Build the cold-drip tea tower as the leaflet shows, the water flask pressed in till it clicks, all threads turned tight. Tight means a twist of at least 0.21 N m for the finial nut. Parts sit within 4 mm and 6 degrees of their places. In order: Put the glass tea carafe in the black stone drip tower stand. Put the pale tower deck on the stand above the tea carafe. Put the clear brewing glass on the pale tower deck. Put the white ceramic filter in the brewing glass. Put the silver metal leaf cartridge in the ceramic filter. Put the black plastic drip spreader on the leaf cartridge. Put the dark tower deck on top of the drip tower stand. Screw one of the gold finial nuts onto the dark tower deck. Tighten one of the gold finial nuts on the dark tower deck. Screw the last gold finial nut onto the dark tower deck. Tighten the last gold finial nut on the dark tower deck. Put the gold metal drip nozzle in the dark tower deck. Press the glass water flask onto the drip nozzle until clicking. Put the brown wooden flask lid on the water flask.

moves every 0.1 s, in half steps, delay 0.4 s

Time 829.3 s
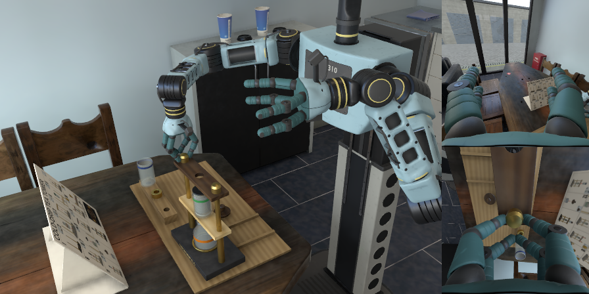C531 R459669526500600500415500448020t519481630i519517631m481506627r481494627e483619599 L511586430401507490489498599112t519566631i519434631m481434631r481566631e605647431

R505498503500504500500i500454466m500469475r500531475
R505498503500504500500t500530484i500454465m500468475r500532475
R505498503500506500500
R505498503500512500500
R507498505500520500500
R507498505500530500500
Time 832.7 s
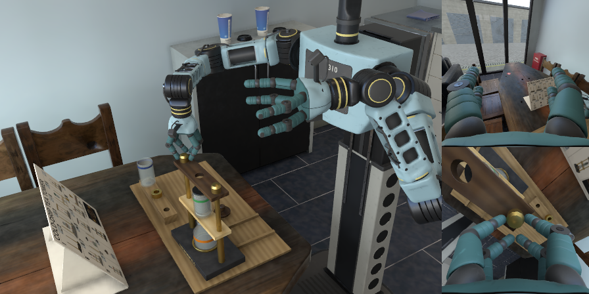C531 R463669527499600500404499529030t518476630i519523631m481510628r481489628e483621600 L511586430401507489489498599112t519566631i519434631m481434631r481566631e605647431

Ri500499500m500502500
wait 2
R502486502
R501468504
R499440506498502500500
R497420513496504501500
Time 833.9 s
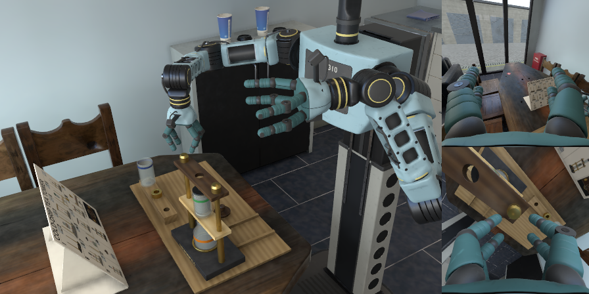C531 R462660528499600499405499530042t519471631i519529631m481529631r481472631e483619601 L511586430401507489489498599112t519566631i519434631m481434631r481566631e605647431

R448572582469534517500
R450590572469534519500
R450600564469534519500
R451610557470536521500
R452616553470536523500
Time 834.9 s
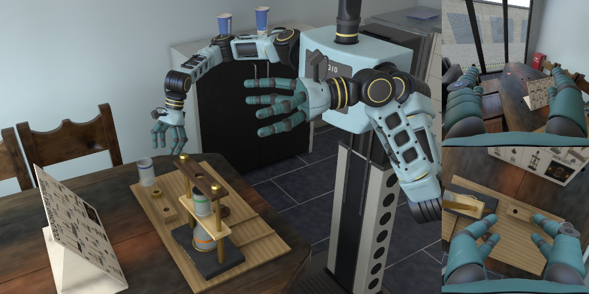C531 R443680553473591469425500566055t519464631i519535631m481535631r481465631e497623634 L511586430401507490489498599112t519566631i519434631m481434631r481566631e605647431

R456634536478534531500
R463626528481530528500
R468612523485526526500
R479584515490518519500
R489556508
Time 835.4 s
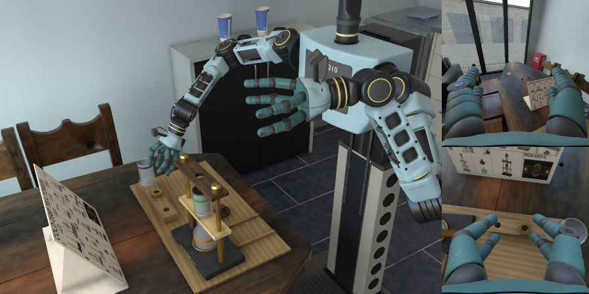C531 R432705561449579465443500582055t519464631i519535631m481535631r481465631e501629638 L511586430401507490489498599112t519566631i519434631m481434631r481566631e605647431

R496530503e513536485
hold
hold
hold
hold
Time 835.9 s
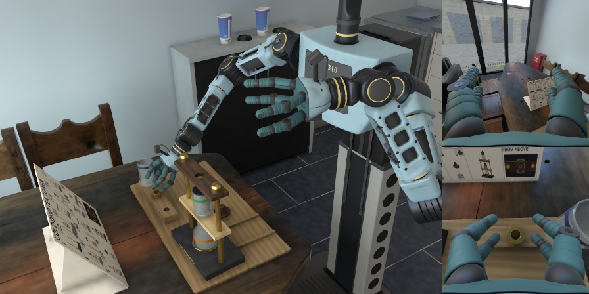C531 R426723565435568466455501589055t519464631i519535631m481535631r481465631e504644633 L511586430401507489489498599112t519566631i519434631m481434631r481566631e605647431

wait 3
R502498500
hold
hold
R500504498
R497512496
R493522495e506526480
R493528495e509534476
R493526495e510532478
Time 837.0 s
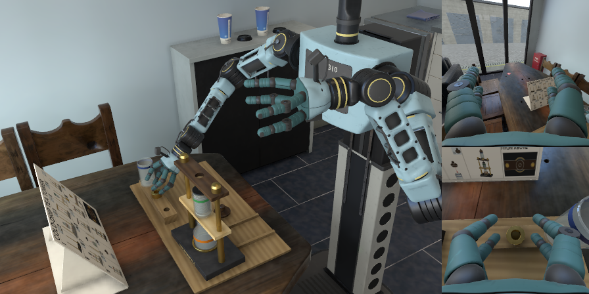C531 R426724564434568467455500589055t519464631i519535631m481535631r481465631e505646632 L511586430401507489489498599112t519566631i519434631m481434631r481566631e605647431

R495520497e508526482
R498510498
hold
hold
Rt500506500i500494500m500494500r500506500
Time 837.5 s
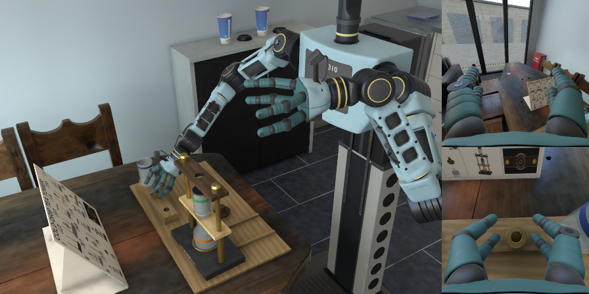C531 R425728563434568467455500589055t519464631i519535631m481535631r481465631e506650629 L511586430401507489489498599112t519566631i519434631m481434631r481566631e605647431

Rt500512500i500488500m500488500r500512500
Rt500512500i500488500m500488500r500512500
Rt500503499i500495499m500496499r500505499
Rt500508498i500486496m500487497r500513496
Rt500514495i500477491m500475491r500524491
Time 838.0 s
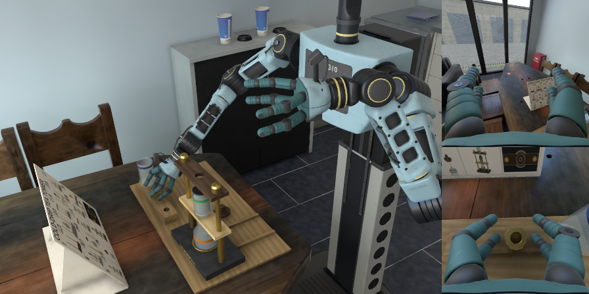C531 R424729563434568467455500589053t519465631i519535631m481535631r481465631e507652628 L511586430401507489489498599112t519566631i519434631m481434631r481566631e605647431

Rt500519493i500471487m500468487r500531487
Ri500480490
Rt500491505i500515507m500497501r500503501
Rt500488506i500520509m500496501
Rr500504501
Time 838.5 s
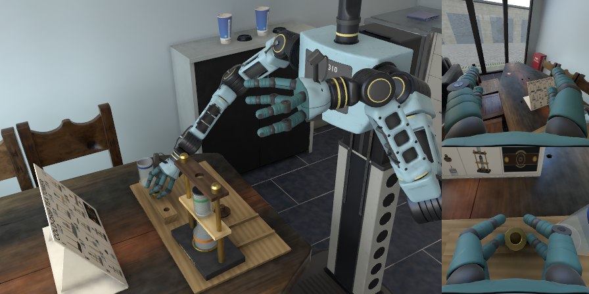C531 R424729563434568467455500589019t519481629i519516628m481526631r481475630e507652628 L511586430401507489489498599112t519566631i519434631m481434631r481566631e605647431

Rm500494500
Rm500493499r500506499
Rm500492499r500507499
Rm500491498
R502492500m500491498r500508498
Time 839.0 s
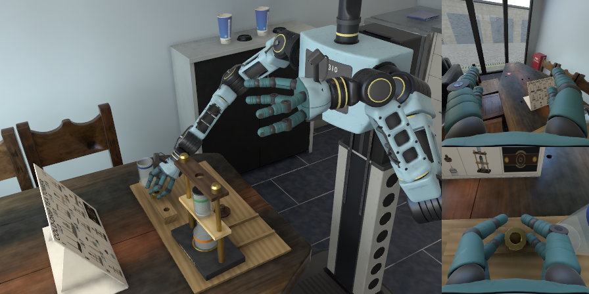C531 R424729563434568467455500589022t519480631i519518630m481526632r481474632e507652628 L511586430401507489489498599112t519566631i519434631m481434631r481566631e605647431

R502480500m500490498r500509498
R502454500m500490497
R502420500m500489497r500510497
R505390493m500488497r500511497
R507372484502498500500m500488497
R512366469502496500500m500488496r500512497e481438528
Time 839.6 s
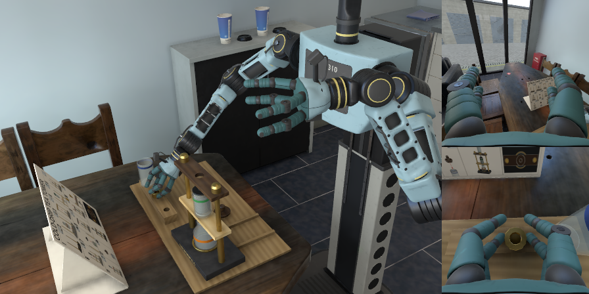C531 R424728563434568467455500589027t519478631i519522631m481526632r481475632e507652628 L511586430401507490489498599112t519566631i519434631m481434631r481566631e605647431

R514368452500492500500m500487496r500512496
R521374436500490500500r500513496
R527380423500488500500m500486496r500514496
R529384416500486500500
R535388411500486500500r500515496
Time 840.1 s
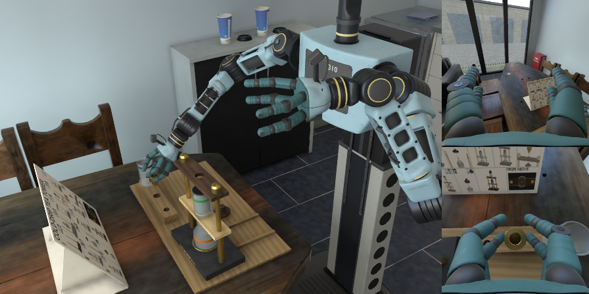C531 R425707560434568467454500589027t519478631i519522631m481525632r481475632e505643635 L511586430401507489489498599112t519566631i519434631m481434631r481566631e605647431

R538392408500484500500m500485495r500515495
R544394407500484500500m500484495r500516495e467494460
R548398406498484500500e466494454
R554402407498484500500r500517495
R558406408498484500500m500483495
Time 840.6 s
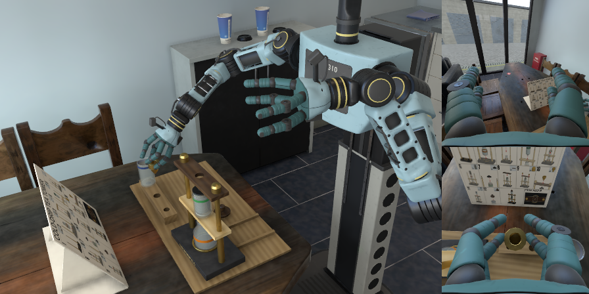C531 R430684545437568462447499585027t519478631i519522631m481525632r481475632e501637634 L511586430401507489489498599112t519566631i519434631m481434631r481566631e605647431

R567410408500482500500m500483494r500518494
R575416409500482500500m500482494r500519494
R584422411500482500500
R592432413500480500500m500481494r500520494e473496430
R601442418500480500500e477496427
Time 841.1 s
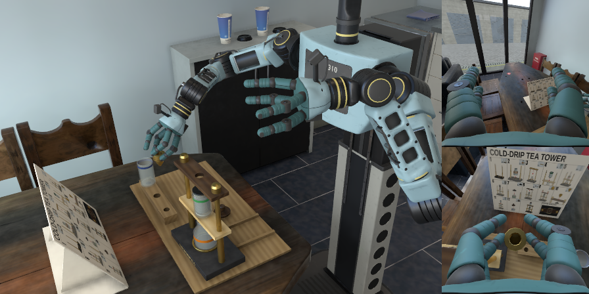C531 R440665526442568455439500579027t519478631i519522631m481525632r481475632e495636625 L511586430401507489489498599112t519566631i519434631m481434631r481566631e605647431

R605458425500480500500e482498432
R603478434500482500500m500480493r500521493e489508439
R589504447498486500500e496514452
R566530464498490498500m500479493r500522493e504520471
R543544479
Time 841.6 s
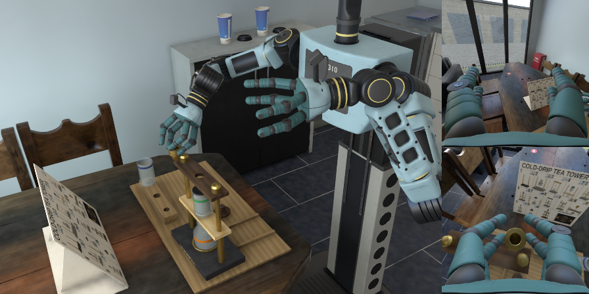C531 R457651509448568448429499571027t519478631i519522631m481524631r481475631e490636612 L511586430401507489489498599112t519566631i519434631m481434631r481566631e605647431

R523542491500496498500r500523493
R510530498m500478493r500523492
Rm500478492r500524492
Rm500477492
Rr500525492
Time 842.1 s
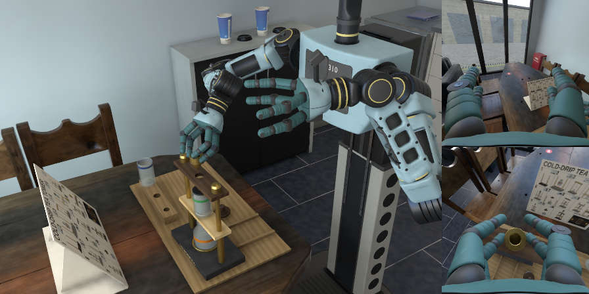C531 R471654499452568444424500565027t519478631i519522631m481524631r481475631e489639603 L511586430401507489489498599112t519566631i519434631m481434631r481566631e605647431

Rr500525491
Rm500476492
Rr500526491
Rm500475491r500526490
R503498504
Rm500474491r500527490
hold
Rm500473490r500527489
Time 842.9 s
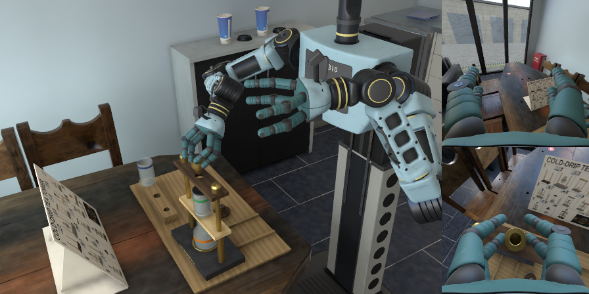C531 R472657499453568444423500564027t519478631i519522631m481525631r481476632e490641603 L511586430401507489489498599112t519566631i519434631m481434631r481566631e605647431

R501498504
Rr500528489
Rm500472489
hold
R503500504m500471489r500529488
R502502502
R502506502m500470488
R502510502
R503512504
R501514504m500469487r500530487
R501512504
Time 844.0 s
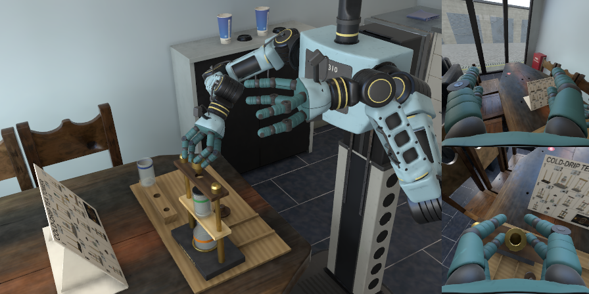C531 R472657499453568444423500564027t519478631i519522631m481525632r481476632e490641604 L511586430401507489489498599112t519566631i519434631m481434631r481566631e605647431

R501512504r500531487
R500512502m500468487
R500514502r500531486
R500514502m500468486
R503514504m500467486r500532486
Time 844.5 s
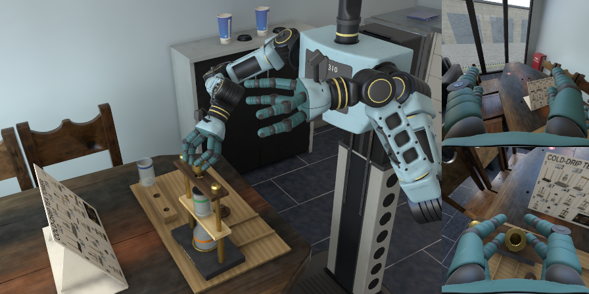C531 R472660499453568444423500564027t519478631i519522631m481524632r481476632e490642604 L511586430401507489489498599112t519566631i519434631m481434631r481566631e605647431

R503512504
R503512504m500467485r500532485
R500512502m500466485r500533485
R500512502
R500510502
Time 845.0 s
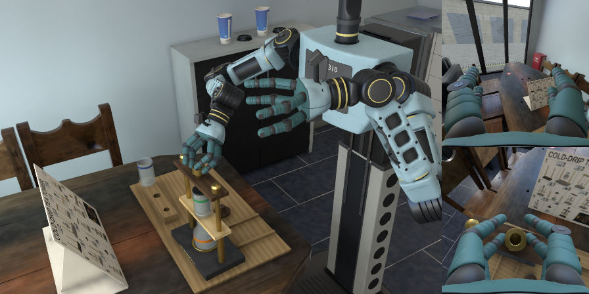C531 R472663499453568444423500564027t519478631i519522631m481524632r481476632e491643605 L511586430401507489489498599112t519566631i519434631m481434631r481566631e605647431

Rm500465484r500533484
Rr500534484
hold
hold
Rt500489500i500511500m500474488r500525488
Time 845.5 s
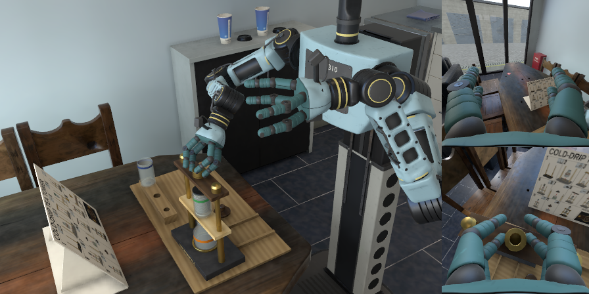C531 R472665499453568444423500564027t519478631i519522631m481524632r481476631e492644605 L511586430401507489489498599112t519566631i519434631m481434631r481566631e605647431

Rt500486500i500514500m500478490r500520490
Rm500480491r500518491
Rm500482492r500517492
Rm500485493r500515494
Rm500487494r500514495
Rm500489495r500512496
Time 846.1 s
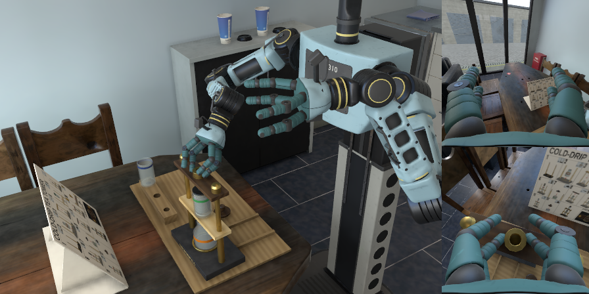C531 R472666499453568444423500564047t519468631i519531631m481524631r481475630e492644605 L511586430401507489489498599112t519566631i519434631m481434631r481566631e605647431

Rm500490497r500510497
R503498504m500492498r500508498
Rm500494499r500506498
Rm500496500r500504499
Rm500498500r500502500
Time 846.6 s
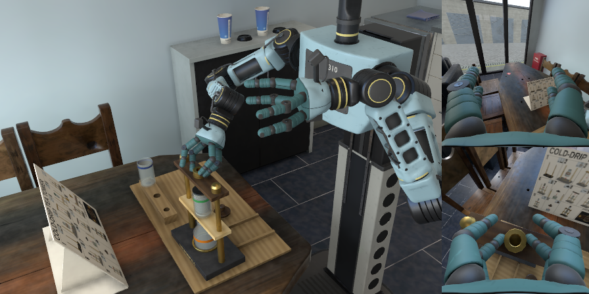C531 R472666499453568444423500564054t519465631i519535631m481525629r481475629e492644605 L511586430401507489489498599112t519566631i519434631m481434631r481566631e605647431

Rm500499500r500501500
Rm500501501r500499501
Rm500503501r500497501
Rm500504501r500496501
Rm500506501r500494501
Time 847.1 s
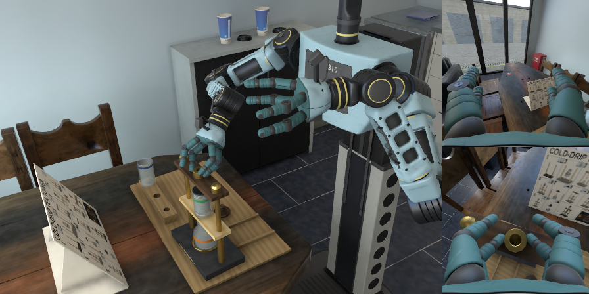C531 R472666499453568444423500564054t519465631i519535631m481526630r481474629e492644605 L511586430401507489489498599112t519566631i519434631m481434631r481566631e605647431

Rm500507501r500493501
hold
hold
hold
hold
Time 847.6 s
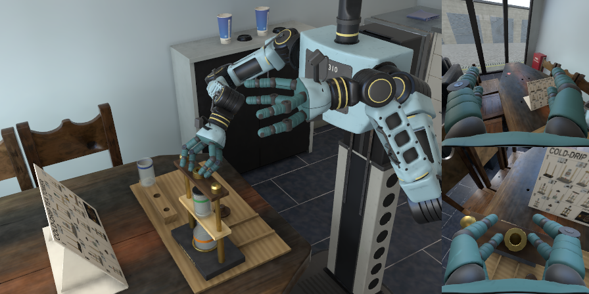C531 R472665500453568444423500564054t519465631i519535631m481531631r481469631e492644605 L511586430401507489489498599112t519566631i519434631m481434631r481566631e605647431

R508488511
R514478519
R520460535e495480524
R516450546500502500500e492472532
R488444558500506502500
R455446569500512500500t500494500i500506500m500506500r500494500
